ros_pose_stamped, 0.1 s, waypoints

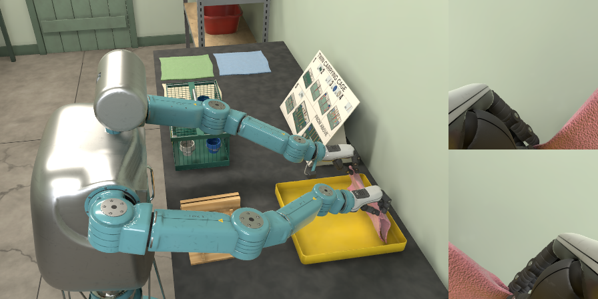R 813 -91 922, 60 2 -80, 80 3 60, 2, tips 16 36 125, 22 52 126, 9 52 126. L 814 100 920, 61 -2 -80, -80 3 -61, 0, tips 15 -33 125, 21 -48 125, 3 -45 125. Base. Camera 215 -947 1855, 13 79 -60, 99 -16 -1
right_pose: {position: {x: 0.8130, y: -0.0913, z: 0.9218}, orientation: {x: 0.660, y: 0.680, z: 0.229, w: 0.223}}
right_gripper: {position: 0.0016}
right_thumb: {thumb_x: 0.0163, thumb_y: 0.0355, thumb_z: 0.1246}
right_index: {index_x: 0.0219, index_y: 0.0520, index_z: 0.1262}
right_middle: {middle_x: 0.0087, middle_y: 0.0522, middle_z: 0.1259}
left_pose: {position: {x: 0.8136, y: 0.0998, z: 0.9198}, orientation: {x: -0.657, y: 0.683, z: -0.231, w: 0.221}}
left_gripper: {position: 0.0000}
left_thumb: {thumb_x: 0.0147, thumb_y: -0.0327, thumb_z: 0.1247}
left_index: {index_x: 0.0214, index_y: -0.0478, index_z: 0.1249}
left_middle: {middle_x: 0.0034, middle_y: -0.0454, middle_z: 0.1247}
base: {forward: 0.0000, left: 0.0000, turn_left: 0.000}

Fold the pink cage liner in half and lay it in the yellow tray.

right_pose: {position: {x: 0.7934, y: -0.0925, z: 0.9142}, orientation: {x: 0.658, y: 0.680, z: 0.232, w: 0.226}}
right_gripper: {position: 0.0000}
right_thumb: {thumb_x: 0.0202, thumb_y: 0.0718, thumb_z: 0.1065}
right_index: {index_x: 0.0175, index_y: 0.0245, index_z: 0.1117}
right_middle: {middle_x: 0.0052, middle_y: 0.0395, middle_z: 0.1187}
left_pose: {position: {x: 0.7939, y: 0.0993, z: 0.9128}, orientation: {x: -0.656, y: 0.683, z: -0.234, w: 0.222}}
left_thumb: {thumb_x: 0.0195, thumb_y: -0.0699, thumb_z: 0.1078}
left_index: {index_x: 0.0175, index_y: -0.0254, index_z: 0.1127}
left_middle: {middle_x: 0.0057, middle_y: -0.0348, middle_z: 0.1184}
base: {forward: 0.0000, left: -0.0004, turn_left: 0.000}
